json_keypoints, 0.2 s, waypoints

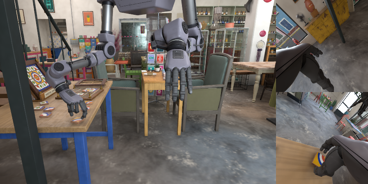R 332 -172 813, -1 0 -100, -30 95 0, 58, tips 15 11 124, 24 83 125, 5 83 125, -11 40 66, -27 38 59. L 280 320 1005, 0 0 -100, -86 -50 0, 96, tips 15 12 123, 26 -105 124, 5 -106 125, -16 -106 122, -40 -102 103. Base. Camera 783 589 1162, -75 -61 -27, -63 78 -1
{"right": {"points": [332.9, -171.1, 932.6, 343.9, -208.6, 812.7, 320.6, -134.7, 812.5], "thumb": [15.3, 10.5, 124.3], "index": [23.8, 83.0, 125.3], "middle": [5.0, 83.1, 125.2], "ring": [-11.3, 40.2, 66.0], "little": [-27.1, 37.8, 59.2]}, "left": {"points": [279.8, 320.1, 1125.1, 229.8, 290.9, 1005.0, 330.0, 349.3, 1005.1], "thumb": [15.0, 12.0, 123.1], "index": [25.9, -105.5, 124.4], "middle": [5.0, -106.2, 125.3], "ring": [-16.1, -106.3, 121.7], "little": [-39.7, -102.0, 103.2]}, "base": [0.0, 0.0, 0.000]}

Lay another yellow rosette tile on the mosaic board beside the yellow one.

{"right": {"points": [338.3, -163.1, 927.8, 349.5, -200.5, 808.0, 326.7, -126.7, 807.7], "thumb": [15.3, 10.8, 124.3], "index": [24.3, 83.4, 125.2], "middle": [5.0, 83.5, 125.2], "ring": [-11.6, 40.4, 65.2], "little": [-27.3, 37.5, 58.8]}, "left": {"points": [279.7, 320.2, 1125.0, 229.6, 290.8, 1005.1, 329.9, 349.1, 1005.0], "index": [25.9, -105.4, 124.4]}, "base": [-0.1, 0.0, 0.000]}
